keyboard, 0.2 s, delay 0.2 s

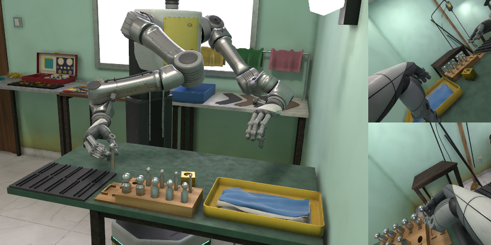R -215 401 1030, 67 48 -58, -68 8 -73, 11, tips 17 38 134, 26 65 136, 7 66 135, -11 47 60. L 243 375 1110, -25 87 -42, 44 49 75, 93, tips 10 4 133, 25 -106 136, 6 -106 136, -11 -107 132. Base. Camera 1303, 1 28 96, 100 -2 0

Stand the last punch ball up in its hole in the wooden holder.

R> d22 f5 s7 k3 q2 l1 x11 thumb 0 0 -1
